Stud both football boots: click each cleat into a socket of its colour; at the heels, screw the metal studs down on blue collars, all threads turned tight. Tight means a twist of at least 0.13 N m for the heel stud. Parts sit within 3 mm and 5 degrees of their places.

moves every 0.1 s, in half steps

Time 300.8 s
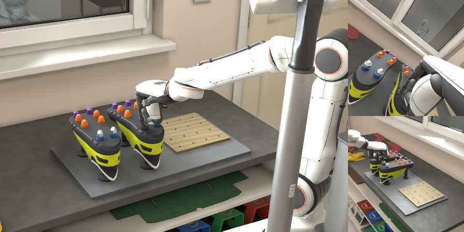C526 R484699648485596525451470582000t530562614i525562675m509562605r486557594l468555585e593605555

R482500526i498509503
R495500529i499507502
R508498526
R522496514i500499500
R534496509i500496499
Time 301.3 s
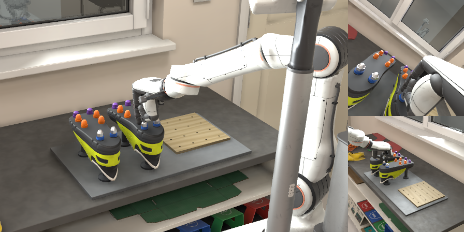C526 R483699654485596525451471582000t530563614i524571677m509562605r486557594l468555585e590605557

R533498510i500498499
R526500512
R514498508i500497499
R506498502i500501501
Ri500502501
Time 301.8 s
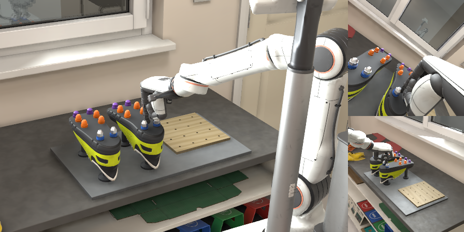C526 R488699656484596525451470582000t530563614i525567676m509562605r486557594l468555585e592605555

hold
R502498497
R507498488
R514498475
R516498469
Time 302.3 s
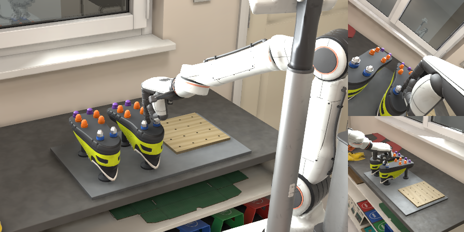C526 R490699654485595525451470582000t530563614i524571678m509562605r486557594l468555585e594606554

R513498470i500497499
R505500474i500496499
R494500478i500496499
R480500487i500499500
R470500497
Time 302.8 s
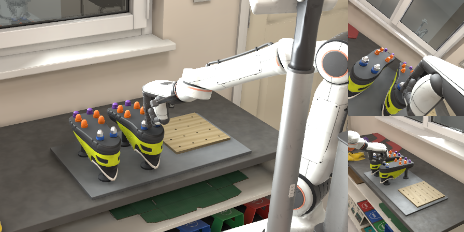C526 R490699648485595526451470582000t530563614i525566676m509562605r486557594l468555585e598606552

R468502503i500502501
R467500507
R472498516i499506502
R480500525i499507502
R493500528i499504501
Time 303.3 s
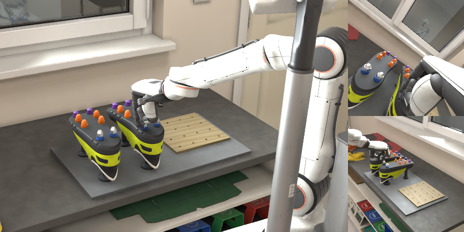C526 R482699651485596525451471582000t530563614i525567676m509562605r486557594l468555585e591605557

R509498525i499503501
R523496516i500500501
R533496506
R538498497
R539500490i500496499
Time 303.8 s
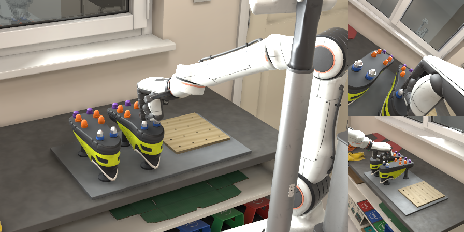C526 R487699654484595525451470582000t530563614i524574679m509562605r486557594l468555585e593605555

R533500480i501493498
R521500473i501492498
R507500472i501493498
R493500477i501496498
R480500487i500501500
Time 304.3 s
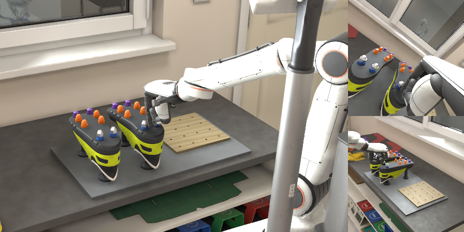C526 R491699649484595526451470582000t530563614i525565676m509562605r486557594l468555585e598606551

R474500495i499503501
R483500499i500500501
hold
Ri499503501
Ri499506502
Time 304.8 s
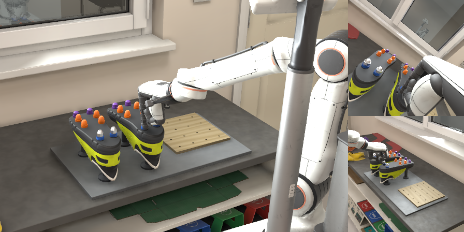C526 R487699648485596525451470582000t530562614i525563675m509562605r486557594l468555585e596606553

R500496503
R500484503
R499472502i499507502
R493466499i499507502
R482470496i499506502
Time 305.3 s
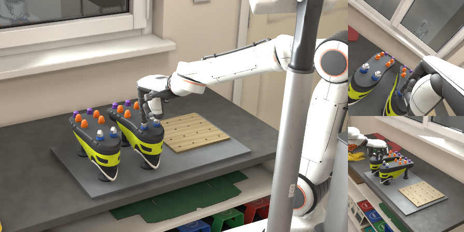C526 R486694648485595526451470582000t530562614i525566676m509562605r486557594l468555585e597606553

R462480490i499503501
R441490484i500501500
R431500481
R429508480
R445516485i500499500
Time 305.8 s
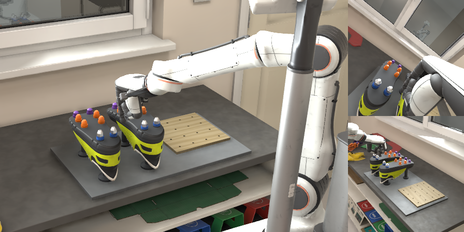C526 R469693643485596525451471582000t530563614i525568677m509562605r486557594l468555585e588605559

R466522491i500498500
R485524496i500499500
R498524499i500501500
R503514500
hold
